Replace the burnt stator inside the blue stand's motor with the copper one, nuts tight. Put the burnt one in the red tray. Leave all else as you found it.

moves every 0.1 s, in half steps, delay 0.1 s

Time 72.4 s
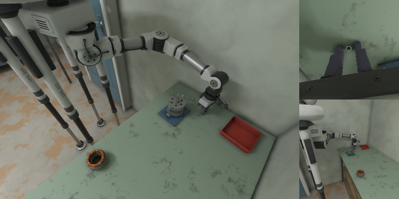C547 R576656369500600500422500437022e513583432

R494458499500520496500
R480436495501548491500
R468426491500570488500
R461430491503582488500
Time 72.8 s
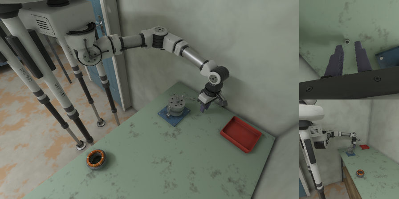C547 R574647368504600499413503451022e512578435

R458438489505588487500
R454444487506590490500
R453450489510588492500
R454454491511588493500
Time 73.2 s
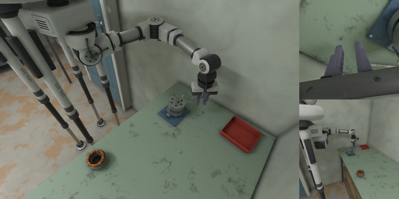C547 R565633366513599497402513514022e507570443

R452460490512590495500e487486518
R451462489513590498500
R449464488513588498500
R446466489513588498500
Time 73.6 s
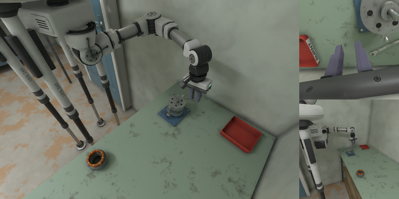C547 R554623364515599495434513574022e504565447

R443470487513590501500
R437474488514590504500
R431482487512590507500
R425494486513590510500
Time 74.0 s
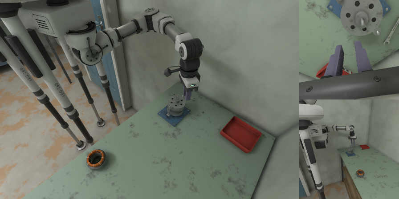C547 R542616362512599496495505600022e503562448

R431522487512586512500
R448552490509578512500
R468562495506558510500
R485550498503532506500e509534493
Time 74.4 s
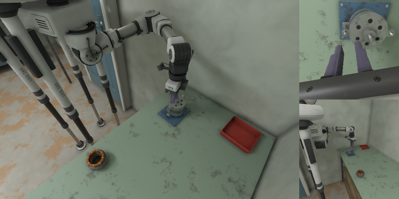C547 R527621359502600499556500583022e504565447

R496528500501512503500e505524496
R500510500
hold
hold
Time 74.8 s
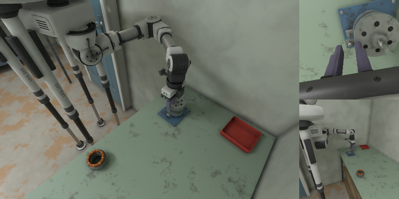C547 R526628359499600500568501574022e505570447

hold
R502510501501500498494
R501518503
R499520502
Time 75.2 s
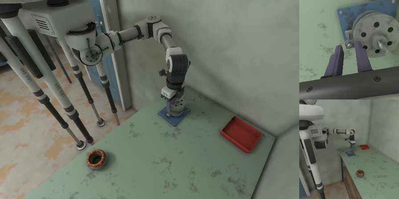C547 R526630359500600500568500574017e505571447

R500518500
R500512500
hold
hold
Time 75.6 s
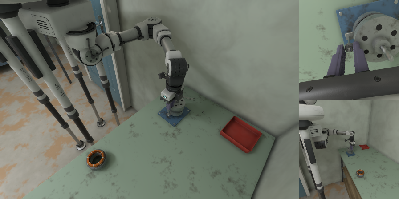C547 R526632359500600500568500574016e505572447

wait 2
R500500500500500500492
R500500500500492500500
R500500500500452500500
R500500500500410500500
R500500500500390500497
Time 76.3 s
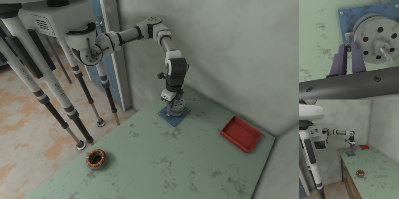C547 R526632359500600500555500583009e505572447

R500500500500386500500
R502500501498386499500
R502500501498386499500
R502500501500386500500
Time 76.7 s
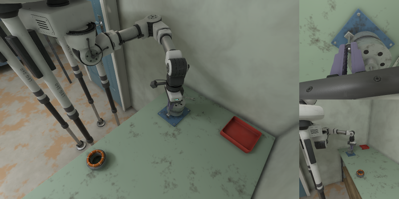C547 R526632359500600500465500594009e505568447

R502500501500388500500
R502500501498388499500
R502500501498386499500
R502500501500386500500
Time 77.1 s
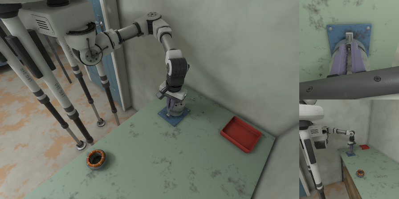C547 R526632359500600500411500545009e505566446

R502500501500386500500
R501500503498386499500
R501500503498386499500
R499500502500386500500
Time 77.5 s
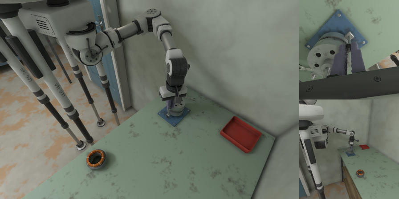C547 R526632359500600500412500452009e504561446

R499500502500386500500
R499500502498388499500
R499500502498388499500
R500500500499386502500
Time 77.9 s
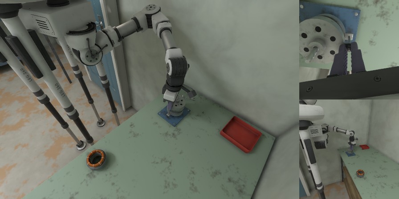C547 R526632359500600499479500402009e503556445

R500500500499386502500e498484496
R500500500500386500500
R500500500500386500500e498486496
R500500500498388499500e500506504
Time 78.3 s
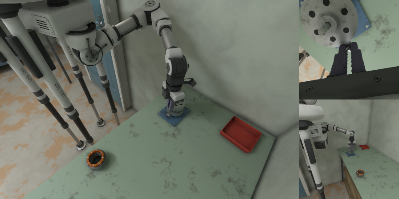C547 R526632359500600500552500414009e503553444

R500500500498396499500
R500500500497434501500
R500500500500476500500
R500500500500496500500
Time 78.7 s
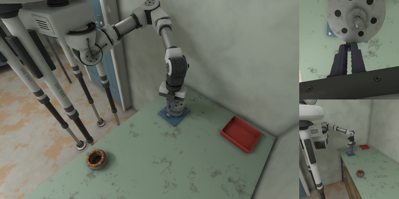C547 R526632359500600500595500468009e502552444

hold
R500500500500500500507
R500500500500502500500e502506501
R500500500500510500500e502510504
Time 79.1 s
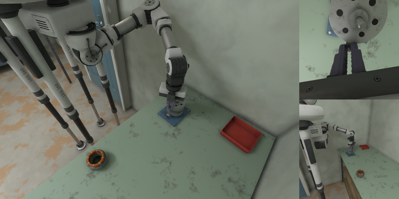C547 R526632359500600500595500470009e502552444

R500500500500552500500
R500500500500596500500
R500500500501614498500
R500500500501618498500
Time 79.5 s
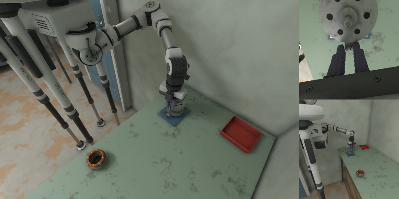C547 R526632359500600500570500429016e503556445

R500500500500620500500e503528506
R500500500502618501500
R500502500503618499500
R501500498501620498500
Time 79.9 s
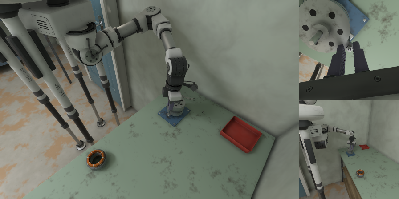C547 R526632359500600500499500400016e504560446

R500500500500620500500
R500500500502618501500e503522502
R500500500502618501500
R498500499500620500500
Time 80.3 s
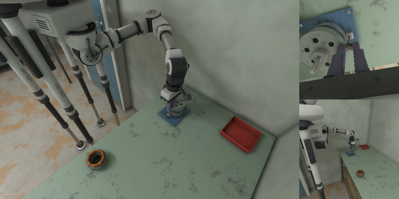C547 R526632359500600500421500438016e504564446

R500500500500620500500
R500500500503618499500
R500500500503618499500
R500500500500620500500e502520501
